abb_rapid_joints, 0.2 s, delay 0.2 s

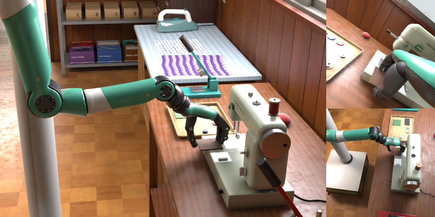R joints -98 3 93 -5 -49 8, -5 585 65, -1 16 -99, -3 99 16, 69, tips 22 14 153, 30 101 154, 6 105 155. Camera 1519 217 863, -91 13 -40, 14 99 1
MoveAbsJ [-97.7,2.7,92.6,-5.1,-49.3,7.6], vmax, fine, tool0;
g_MoveTo 69.1;
Set_thumb [21.6,13.6,153.2];
Set_index [29.7,101.4,154.5];
Set_middle [5.9,104.9,154.8];

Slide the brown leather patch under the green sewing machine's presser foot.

MoveAbsJ [-97.9,2.5,93.3,-5.7,-49.5,7.9], vmax, fine, tool0;
g_MoveTo 76.6;
Set_thumb [21.6,9.6,153.2];
Set_index [29.7,105.9,154.5];
Set_middle [5.9,106.2,154.8];
